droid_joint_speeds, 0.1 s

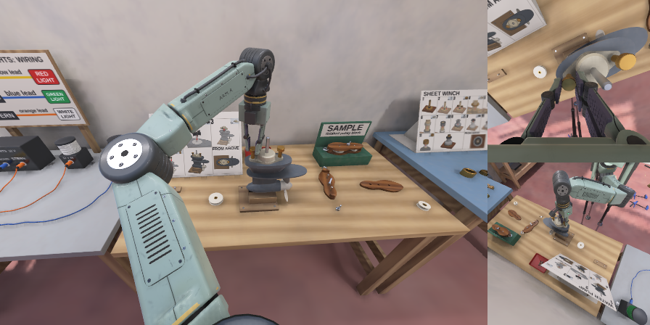R joints -42 107 71 83 -106 -110 152, 756 -13 1041, 0 0 -100, -31 -95 0, 24. Torso joints 618. Base. Head 2 37. Camera 242 3 1362, 80 2 -60, 3 -100 0

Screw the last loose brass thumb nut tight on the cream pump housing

[0.00, 0.00, 0.00, 0.00, 0.00, 0.00, 0.00, 1.00, 0.000, 0.000, 0.000, 0.00, 0.00, 0.00]
